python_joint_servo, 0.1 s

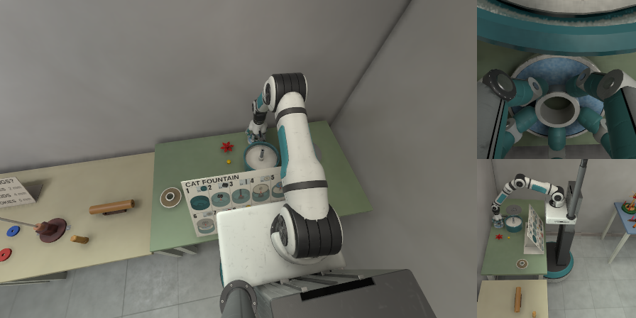R joints 5 68 77 0 34 -38, 666 -52 27, 1 0 -100, 83 55 0, 40, tips 0 -26 147, 26 -8 147, 17 23 146, -16 23 147, -26 -8 147. Torso joints 827. Base. Head -10 60. Camera 10 175 957, 49 -9 -87, -17 -98 0
arm.servo_j([0.085, 1.187, 1.348, -0.004, 0.599, -0.665])
arm.gripper.move(0.040)
arm.move_thumb(0.000, -0.026, 0.147)
arm.move_index(0.026, -0.008, 0.147)
arm.move_middle(0.017, 0.023, 0.146)
arm.move_ring(-0.016, 0.023, 0.147)
arm.move_little(-0.026, -0.008, 0.147)
torso.move(0.827)
base.move(0.000, 0.000, 0.000)
head.move(-0.175, 1.045)

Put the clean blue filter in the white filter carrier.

arm.servo_j([0.086, 1.176, 1.356, -0.004, 0.602, -0.666])
arm.gripper.move(0.038)
arm.move_thumb(0.000, -0.024, 0.146)
arm.move_index(0.022, -0.007, 0.145)
arm.move_middle(0.015, 0.021, 0.145)
arm.move_ring(-0.015, 0.020, 0.145)
arm.move_little(-0.022, -0.008, 0.145)
